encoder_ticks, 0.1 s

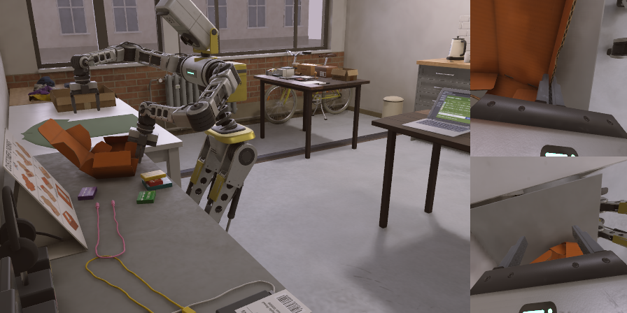R joints 110 38 -113 76 -72 84 -55, 530 -241 202, 0 0 -100, -100 0 0, 90. L joints 63 46 -82 120 54 -80 -35, 410 133 48, 28 -9 -96, -90 31 -30, 2. Torso joints 401. Base. Camera 771 1696 563, -43 -85 -31, -89 46 -2
3301,2476,765,2918,1230,3008,1420,90,2765,2568,1119,3412,2663,1141,1654,2,401,0,0,2048

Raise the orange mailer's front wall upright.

3301,2476,765,2918,1230,3008,1420,90,2782,2488,1131,3344,2724,1071,1710,0,401,0,0,2048
